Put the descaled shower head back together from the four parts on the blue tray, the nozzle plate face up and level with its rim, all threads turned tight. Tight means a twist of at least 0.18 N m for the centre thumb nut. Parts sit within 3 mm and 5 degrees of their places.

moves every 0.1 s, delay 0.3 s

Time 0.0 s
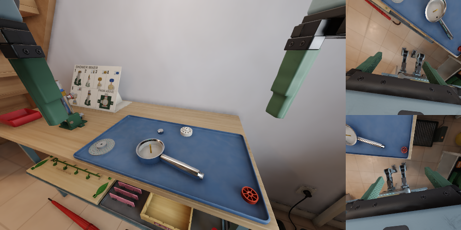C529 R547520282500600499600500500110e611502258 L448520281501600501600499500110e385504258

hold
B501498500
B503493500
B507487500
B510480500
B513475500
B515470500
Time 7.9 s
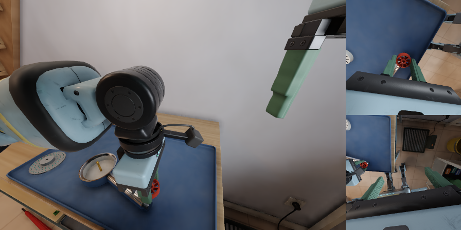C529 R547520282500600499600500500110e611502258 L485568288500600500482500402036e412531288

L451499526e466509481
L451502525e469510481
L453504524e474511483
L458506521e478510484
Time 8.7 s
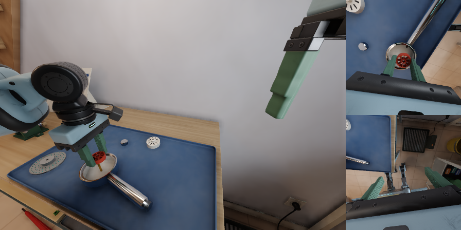C529 R547520283500600499600500500110e611502259 L444569309500600500482500402036e382535271

L500501500
hold
hold
hold
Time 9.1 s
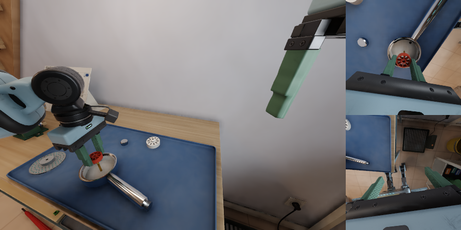C529 R547520282500600499600500500110e611502258 L442571311500600500482500402036e380536270

hold
L501501499
L502503499
L502505499
L501506499
L500506499
L500505499
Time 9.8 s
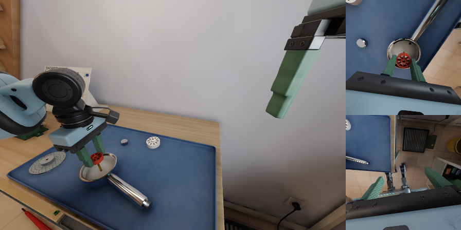C529 R547520282500600499600500500110e611502259 L442572310500600500482500402036e380537270

L500505500
L500506500
L500506500
L500505500
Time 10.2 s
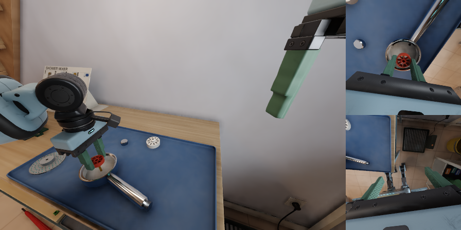C529 R547520282500600499600500500110e611502258 L442574310500600500482500402036e379538270

L500505500
L500506500
L500506500
L500506500
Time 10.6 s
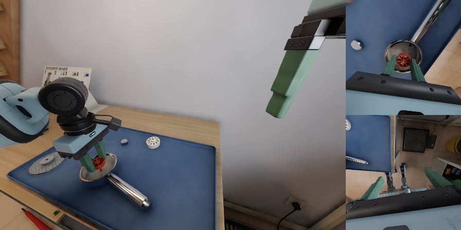C529 R547520282500600499600500500110e611502258 L442576310500600500482500402036e379539270

L500505500
L500505500
L500505500
L500506500
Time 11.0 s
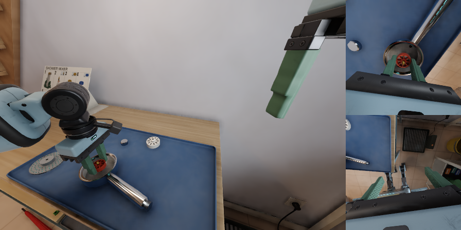C529 R547520282500600499600500500110e611502258 L442579310500600500482500402036e379540270

L500506500
L500506500
L500506500
L500506500
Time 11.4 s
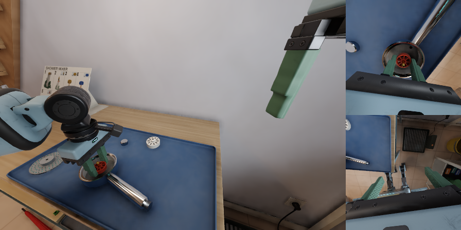C529 R547520282500600499600500500110e611502258 L442581310500600500482500402036e379541270

L500504500
hold
hold
L500500500
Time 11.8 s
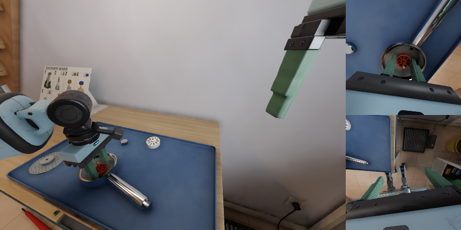C529 R547520283500600499600500500110e611502259 L442584310500600500482500402036e378543270

hold
hold
hold
L500500500500500500510
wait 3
L500497500
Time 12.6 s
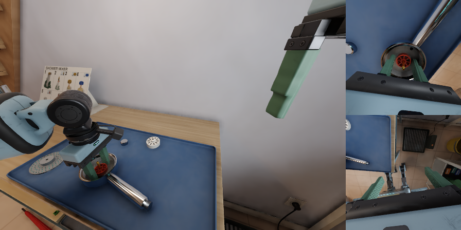C529 R547520282500600499600500500110e611502258 L442583310500600500482500402046e378543270

L500490500
L502480501
L506468505
L514465513500500500484
Re500500500 L526475525e530476520
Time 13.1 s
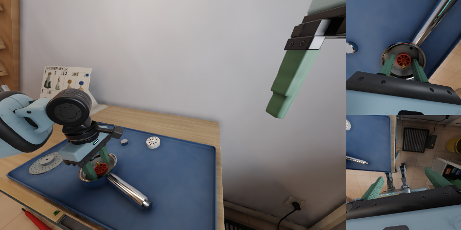C529 R547520282500600499600500500110e611502258 L442582310500600500482500402046e379542270

L536489534e540478525
L540497538e545486526
L540503538
L539506538
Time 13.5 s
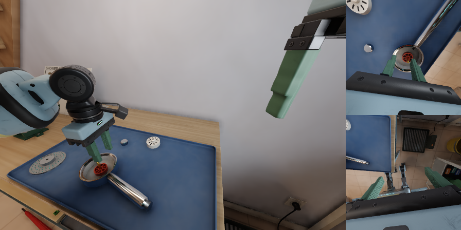C529 R547520282500600499600500500110e611502259 L449569316500600500482500402031e386535275

L538509536
L535513533
L529516527
L518516518
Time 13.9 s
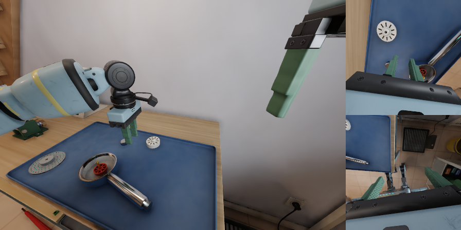C529 R547520282500600499600500500110e611502258 L464569330500600499482499402030e407531286

L508513509
L502508503
L500503501501500500500
hold
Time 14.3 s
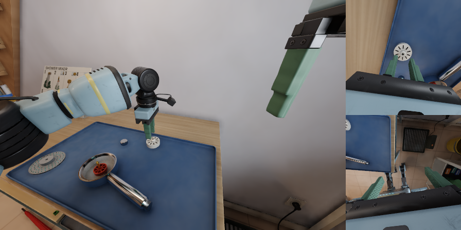C529 R547520282500600499600500500110e610502258 L478574342500600499482499402030e423534291

hold
hold
L501502499
L502505498
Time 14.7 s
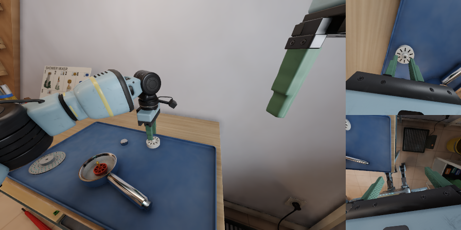C529 R547520282500600499600500500110e611502258 L479577344500600500482500402030e424535291

L502509498e499500500
L501511498e498501500
L500509499
L500507500
hold
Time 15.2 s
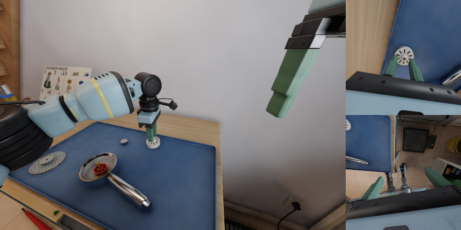C529 R547520282500600499600500500110e611502258 L479579343500600500482500402030e424535291

hold
L500500499500500500480
hold
L500500500
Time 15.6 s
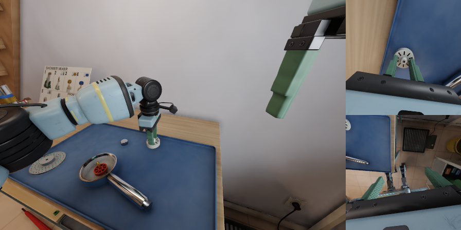C529 R547520282500600499600500500110e611502258 L479582343500600500482500402030e423537291

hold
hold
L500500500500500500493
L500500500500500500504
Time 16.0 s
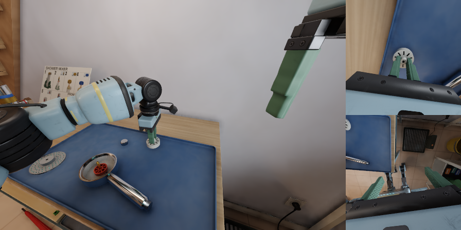C529 R547520282500600499600500500110e611502258 L479582343500600500482500402016e423537291

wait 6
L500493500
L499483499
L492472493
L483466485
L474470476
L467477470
